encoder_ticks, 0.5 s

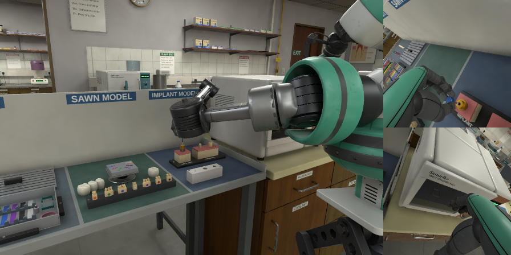R joints 118 35 -76 120 -97 101 -96, 392 -31 333, 0 0 -100, 100 0 0, 96, tips 15 -12 123, 21 106 124, 4 106 125, -13 107 122, -28 104 102. L joints 66 60 -54 91 39 -109 98, 526 444 130, 0 -1 -100, -14 -99 1, 6, tips 15 -36 124, 24 -56 125, 6 -59 125, -10 -43 56, -22 -41 51. Torso joints 277. Base. Camera -468 551 411, 96 -14 -24, -14 -99 2
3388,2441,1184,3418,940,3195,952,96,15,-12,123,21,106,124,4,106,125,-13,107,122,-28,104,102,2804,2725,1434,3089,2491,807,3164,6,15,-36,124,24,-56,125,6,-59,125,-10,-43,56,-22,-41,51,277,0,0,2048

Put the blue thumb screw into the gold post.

3388,2442,1184,3418,940,3195,952,96,15,-12,123,21,106,124,4,106,125,-13,107,122,-28,104,102,2802,2722,1432,3085,2487,811,3165,0,16,-49,120,22,-50,124,6,-52,122,-10,-43,56,-21,-41,51,277,0,0,2048
